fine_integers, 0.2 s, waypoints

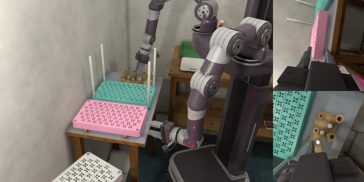R 364 -407 86, 31 1 -95, 4 -100 0, 31. L 444 108 47, 64 -75 -17, -12 12 -99, 46. Base. Camera 738 990 819, -21 -83 -52, -97 25 -1
36380,-40742,8598,-31003,-639,-4879,3122,44437,10775,4701,-7396,19811,-16800,4582,0,0,0

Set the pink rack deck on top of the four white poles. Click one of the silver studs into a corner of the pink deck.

36045,-40347,8513,-30873,-1253,-4946,3122,44466,10777,4683,-7400,19815,-16796,4582,-3,1,-1
